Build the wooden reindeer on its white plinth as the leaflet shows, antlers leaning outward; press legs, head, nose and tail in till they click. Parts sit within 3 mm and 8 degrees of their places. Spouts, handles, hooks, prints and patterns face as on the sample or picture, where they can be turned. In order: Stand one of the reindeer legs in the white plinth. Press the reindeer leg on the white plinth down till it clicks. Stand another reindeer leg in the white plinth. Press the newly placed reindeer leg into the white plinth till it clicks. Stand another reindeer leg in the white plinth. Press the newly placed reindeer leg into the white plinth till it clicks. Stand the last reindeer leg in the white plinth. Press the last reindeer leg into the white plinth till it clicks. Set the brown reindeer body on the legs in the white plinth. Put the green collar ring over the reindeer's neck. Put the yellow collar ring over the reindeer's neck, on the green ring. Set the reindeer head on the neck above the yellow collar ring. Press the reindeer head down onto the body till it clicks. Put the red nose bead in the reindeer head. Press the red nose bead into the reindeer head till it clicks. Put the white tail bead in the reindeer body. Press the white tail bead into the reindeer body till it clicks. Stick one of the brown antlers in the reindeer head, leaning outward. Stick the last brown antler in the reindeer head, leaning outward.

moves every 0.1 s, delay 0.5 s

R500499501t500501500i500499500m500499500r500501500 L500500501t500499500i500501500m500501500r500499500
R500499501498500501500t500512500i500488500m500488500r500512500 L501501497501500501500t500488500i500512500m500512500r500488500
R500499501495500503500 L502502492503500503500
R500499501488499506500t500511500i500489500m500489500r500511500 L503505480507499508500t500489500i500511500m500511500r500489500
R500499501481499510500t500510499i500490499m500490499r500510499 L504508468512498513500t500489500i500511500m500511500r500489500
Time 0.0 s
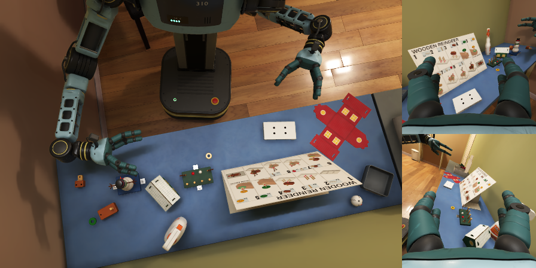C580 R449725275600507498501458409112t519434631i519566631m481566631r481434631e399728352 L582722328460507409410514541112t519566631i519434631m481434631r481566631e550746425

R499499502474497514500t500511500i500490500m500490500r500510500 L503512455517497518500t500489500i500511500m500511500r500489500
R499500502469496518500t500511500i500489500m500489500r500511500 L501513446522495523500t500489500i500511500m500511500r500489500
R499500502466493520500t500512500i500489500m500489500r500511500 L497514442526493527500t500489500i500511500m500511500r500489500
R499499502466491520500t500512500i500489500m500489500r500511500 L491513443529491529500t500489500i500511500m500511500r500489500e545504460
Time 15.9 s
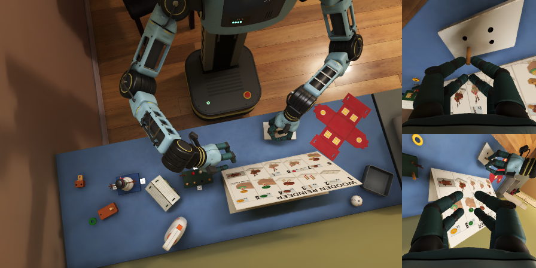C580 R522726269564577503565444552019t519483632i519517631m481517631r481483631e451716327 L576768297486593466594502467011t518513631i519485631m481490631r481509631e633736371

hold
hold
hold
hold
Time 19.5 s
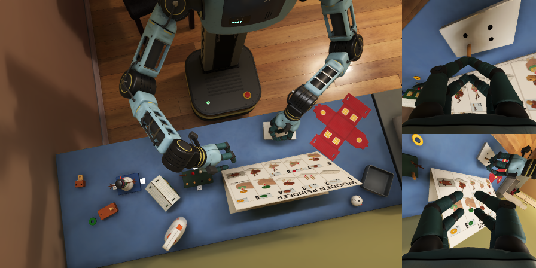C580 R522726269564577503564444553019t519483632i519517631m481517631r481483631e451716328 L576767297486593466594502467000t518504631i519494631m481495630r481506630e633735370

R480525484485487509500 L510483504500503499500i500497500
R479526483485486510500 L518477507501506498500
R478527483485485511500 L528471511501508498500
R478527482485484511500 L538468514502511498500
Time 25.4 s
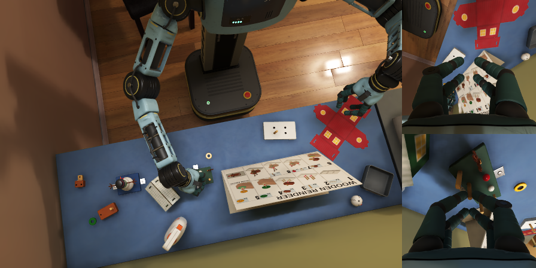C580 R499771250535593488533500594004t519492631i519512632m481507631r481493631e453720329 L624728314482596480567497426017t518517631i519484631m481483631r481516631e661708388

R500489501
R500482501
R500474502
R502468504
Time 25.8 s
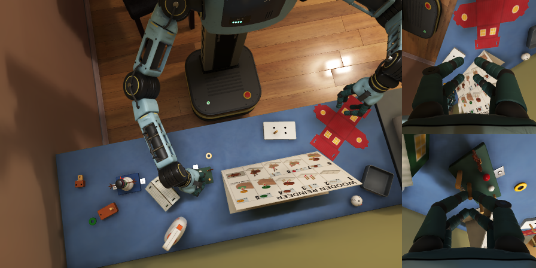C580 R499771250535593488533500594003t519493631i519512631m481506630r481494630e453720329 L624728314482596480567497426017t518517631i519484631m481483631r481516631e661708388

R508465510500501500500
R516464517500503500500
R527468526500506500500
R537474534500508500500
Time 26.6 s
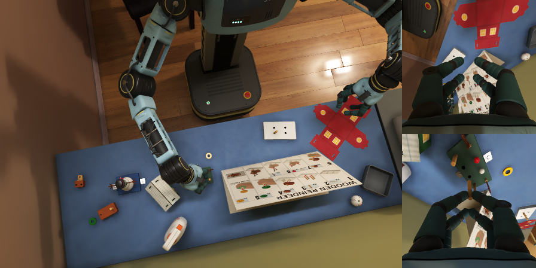C580 R504754254535593486536500593003t519493631i519512631m481506630r481494630e450717329 L624728314482596480567497426017t518517631i519484631m481483631r481516631e661708388

R558498541501511500500
R559501539501511500500
R559503538500510499500
R559505536500510499500
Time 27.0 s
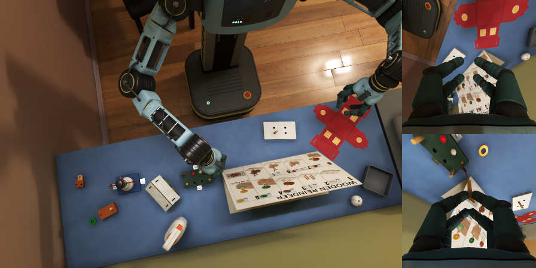C580 R518749266532593483546501589003t519493631i519512631m481506630r481494630e450718330 L624728314482596480567497426017t518517631i519484631m481483631r481516631e661708388

R559507536500510499500
R559509536500511499500
R558510536500511499500
R555512535499510499500
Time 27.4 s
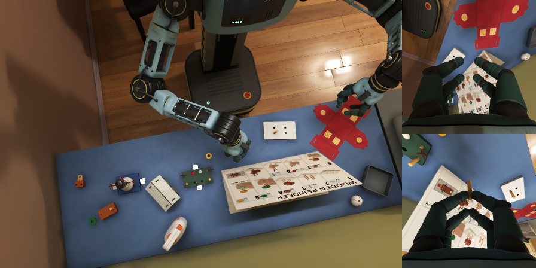C580 R541748281529593479558500581003t519493631i519512631m481506630r481494630e462723327 L624728314482596480567497426017t518517631i519484631m481483631r481516631e661708388

R548516531499509499500
R539521525499507499500
R526525518500505499500
R516525511 L498499500
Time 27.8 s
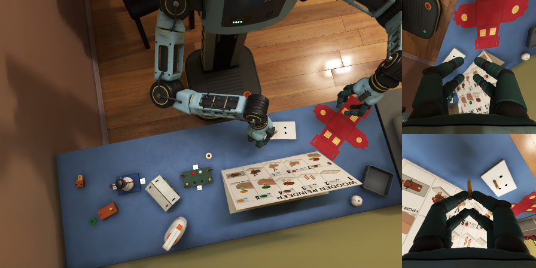C580 R559751292527593476567500574003t519493631i519512631m481506630r481494630e474726325 L624728314482596480567497426017t518517631i519484631m481483631r481516631e661708388

R506522505
R501517502
R499509501
hold
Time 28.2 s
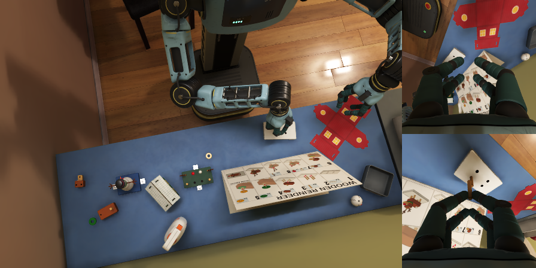C580 R577758302524593472575501566003t519493631i519512631m481506630r481494630e491729328 L624728314482596480567497426017t518517631i519484631m481483631r481516631e661708388

hold
hold
hold
hold
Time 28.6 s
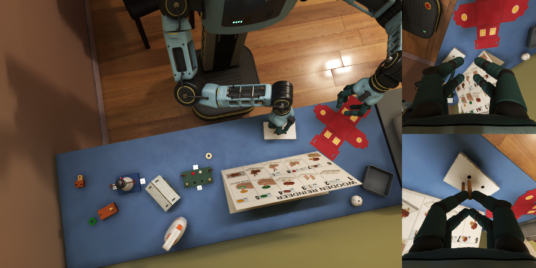C580 R579765303524593472575500566003t519493631i519512631m481506630r481494630e492731330 L624728314482596480567497426017t518517631i519484631m481483631r481516631e661708388

hold
hold
hold
R498500500
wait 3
R499499501
hold
hold
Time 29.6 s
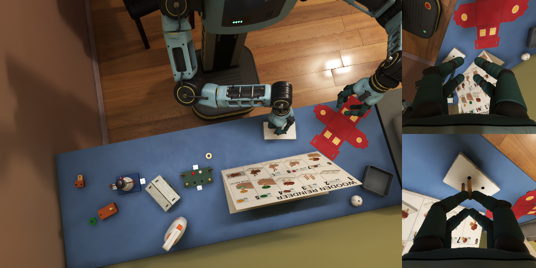C580 R579765303524593472575500566003t519493631i519512631m481506630r481494630e492732330 L624728314482596480567497426017t518517631i519484631m481483631r481516631e661708388

R499500501
R499502500501501499500
R499504500
R499505500502501498500
R499506500
R499507500
R499507500
R499507501
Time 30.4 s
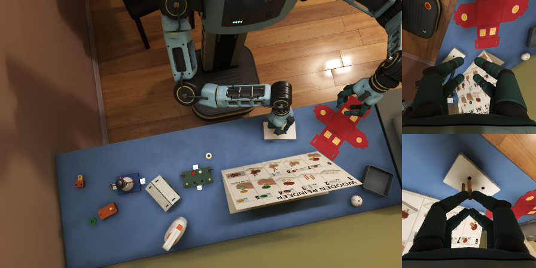C580 R579765303525593473576499565003t519493631i519512631m481506630r481494630e492732330 L624728314482596480567497426017t518517631i519484631m481483631r481516631e661708388

R499505501
R499504501
hold
hold
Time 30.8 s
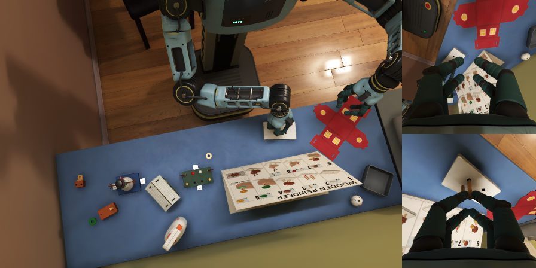C580 R579768303526593474576497565003t519493631i519512631m481506630r481494630e491733331 L624728314482596480567497426017t518517631i519484631m481483631r481516631e661708388

hold
hold
hold
hold
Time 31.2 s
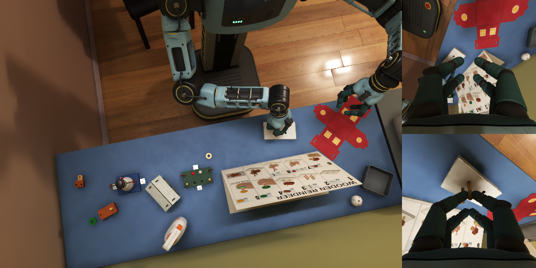C580 R579769303526593474576497565003t518493631i519511631m481506630r481494630e491733331 L624728314482596480567497426017t518517631i519484631m481483631r481516631e661708388

hold
Rt500505498i500492497m500495498r500505498
R499500501t500499500i500499500m500501500r500501500
R499498501t500498500i500502500m500502500r500498500
R499494501t500496500i500504500m500504500r500496500
R499489500t500492499i500507499m500507500r500493500
R499485501r500493500
R499486501t500495500i500501500m500506501r500494501
R499490501t500499500
R499494500i500498500
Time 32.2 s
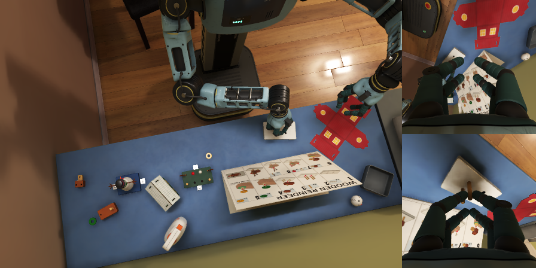C580 R579769303526593474576497565008t518490632i519514632m481508630r481492630e491733331 L624728314482596480567497426017t518517631i519484631m481483631r481516631e661708388

hold
Rr500499500
hold
hold
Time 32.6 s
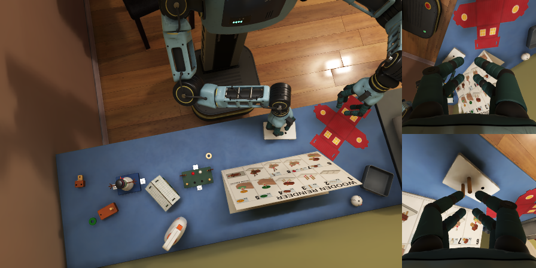C580 R579765303526593474576497565019t518483631i519518631m481514631r481486631e491732330 L624728314482596480567497426017t518517631i519484631m481483631r481516631e661708388

R499500501
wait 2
Rt500505500i500495500m500495500r500505500
R499500501
R500500502t500505500i500495500m500495500r500505500
R500501502501499500500t500505500i500495500m500495500r500505500
Rt500505500i500495500m500495500r500505500
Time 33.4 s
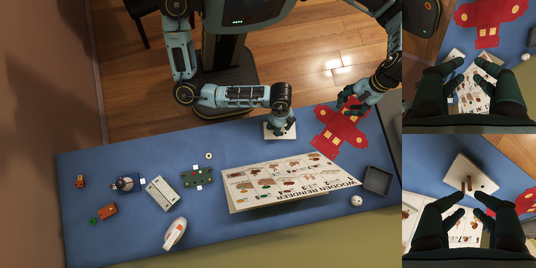C580 R579764303526593474576497565017t518484631i519517631m481515631r481484631e491732330 L624728314482596480567497426017t518517631i519484631m481483631r481516631e661708388

R499502501t500505500i500495500m500495500r500505500
R499503501t500505500i500495500m500495500r500505500
R499505501t500503499i500496498m500495498r500504498
R499506501t500510495i500484492m500484492r500516492
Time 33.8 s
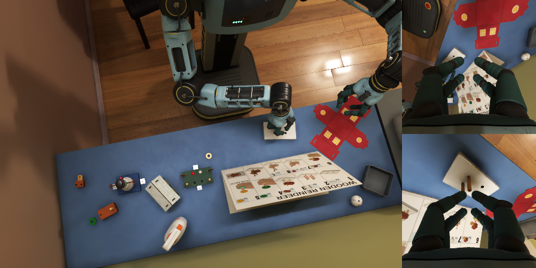C580 R579764303526593474576497565007t518489631i519512631m481511631r481489631e491732330 L624728314482596480567497426017t518517631i519484631m481483631r481516631e661708388

R499508501i500486493m500486493r500514493
R499509501t500505498i500491496m500491496r500509496
R498510500t500506498i500490496m500490496r500510496
R498509499
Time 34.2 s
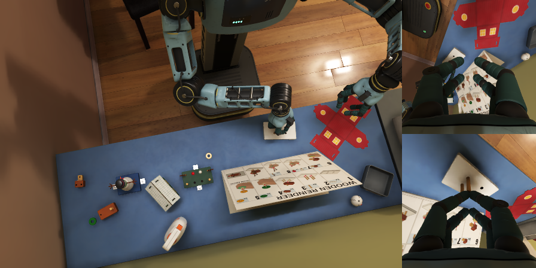C580 R579765303526593475575497566000t518494631i519508632m481507632r481493632e491732330 L624728314482596480567497426017t518517631i519484631m481483631r481516631e661708388

R498507499t500505498i500491496m500491496r500509496
R499506500i500490496m500489495r500510495
R499503500t501506497i500488495m500488494r500512494
R500500500t501504499i500491497m500491496r500509496
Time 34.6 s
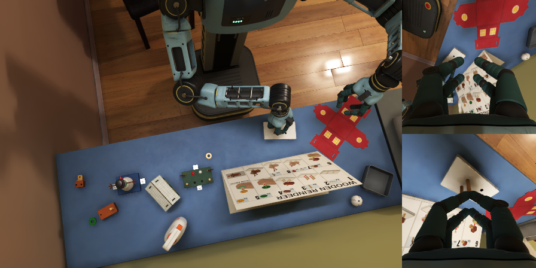C580 R579767304526593475575497566000t518496630i519507631m481506631r481494631e491732331 L624728314482596480567497426017t518517631i519484631m481483631r481516631e661708388

R500499500t501505498i500490496m500490495r500510495
R499499500i500489496m500489495r500511495
R499499500499500499500t500507497i500488494m500487494r500512494
Ri500486493m500486493r500514493
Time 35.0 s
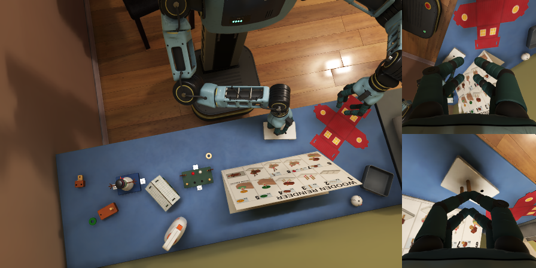C580 R579767304526593475575497566000t518496630i519506630m481506631r481494631e491732331 L624728314482596480567497426017t518517631i519484631m481483631r481516631e661708388

Rt500509496i500485492m500485492r500515492
Ri500484492m500484492r500516492
Ri500483492
Rt500504497i500490494m500490494r500510494
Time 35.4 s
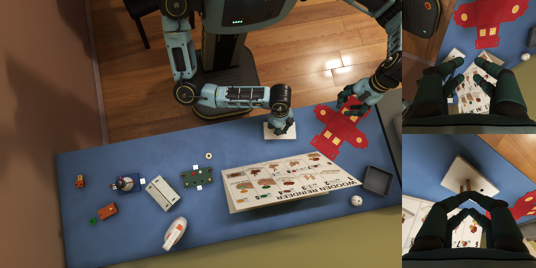C580 R579767303526593475575497566000t518496630i519507631m481506631r481494631e491732331 L624728314482596480567497426017t518517631i519484631m481483631r481516631e661708388

R499499501t500494499i500502498m500503498r500498498
R499497501t500488501i500510500m500511500r500489500
R499495500t500488502i500511501m500512501r500489501
R496491498t500492501
R492488496m500505500
R482485491500501500500m500502500
R473484485500502500500
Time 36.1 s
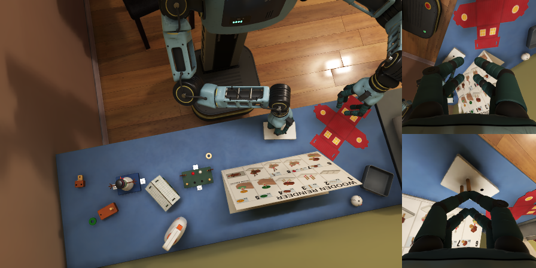C580 R579767303526593475575497566000t518493630i519507630m481507630r481493630e491732331 L624728314482596480567497426017t518517631i519484631m481483631r481516631e661708388

R461484478500504500500r500499500
R452486473500504501500
R446487470500505501500
R444489469500505501500
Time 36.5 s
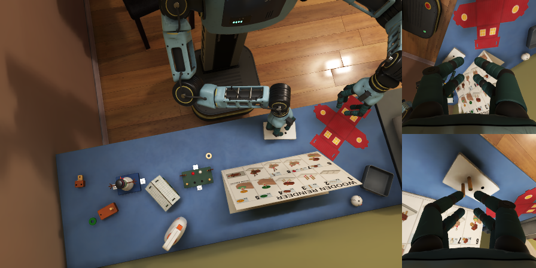C580 R578764302527593474575497566018t518483631i519517631m481517631r481484631e489731329 L624728314482596480567497426017t518517631i519484631m481483631r481516631e661708388

R444490469499505501500
R444491468499504501500
R443492468499504501500
R443493468500505501500
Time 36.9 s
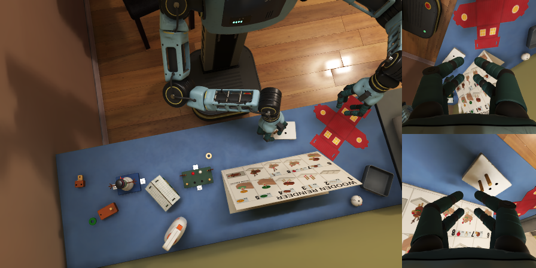C580 R567759296526593474578496563019t518483631i519517631m481517631r481483631e481730328 L624728314481596480567497426017t518517631i519484631m481483631r481516631e661708388

R443494468499505500500
R444495467499505501500
R444497467499505501500
R445498466499505501500
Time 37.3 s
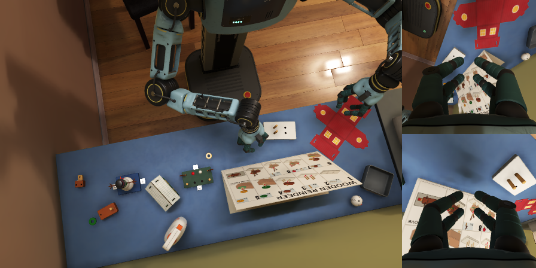C580 R548756285523593472581497559019t518483631i519517631m481517631r481483631e467728328 L624728314481596480567497426017t518517631i519484631m481483631r481516631e661708388

R445499465499505501500
R446500464499505500500
R448502463499505500500
R450505463499505501500
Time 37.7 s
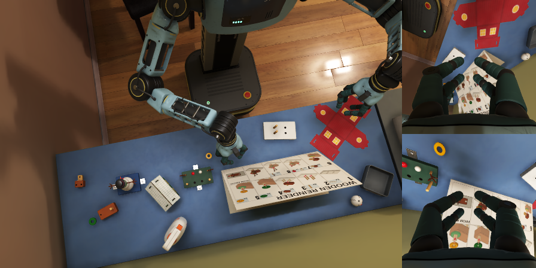C580 R526754272521593470584498554019t518483631i519517631m481517631r481482631e452723331 L624728314481596480567497426017t518517631i519484631m481483631r481516631e661708388

R457510467499504501500
R465515472499504501500
R476520481
R486523489
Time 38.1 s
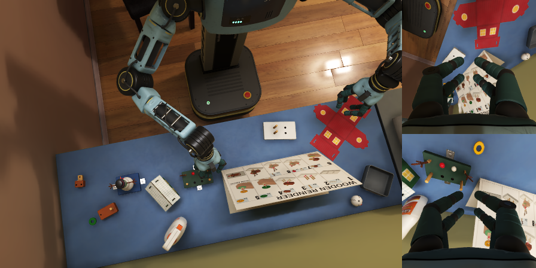C580 R509753261519593469587499550019t518483631i519517631m481517631r481482631e447720333 L624728314482596480567497426017t518517631i519484631m481483631r481516631e661708388

R494521496
R498516499
R500508501
hold
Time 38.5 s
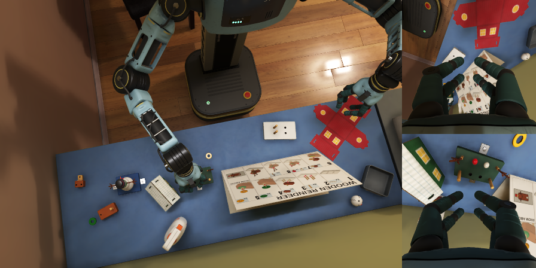C580 R493756249517593467589499545019t518483631i519517631m481517631r481482631e445718333 L624728314482596480567497426017t518517631i519484631m481483631r481516631e661708388

hold
R500500501
hold
hold
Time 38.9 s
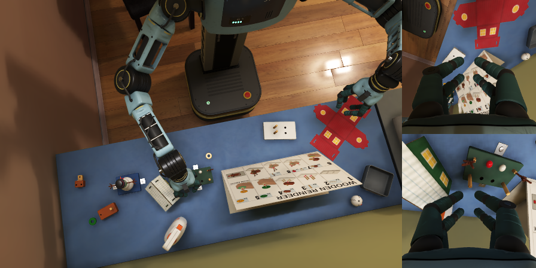C580 R490764246517593467590500544019t518483631i519517631m481517631r481482631e446720333 L624728314482596480567497426017t518517631i519484631m481483631r481516631e661708388

hold
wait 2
R500499501
R501499501
hold
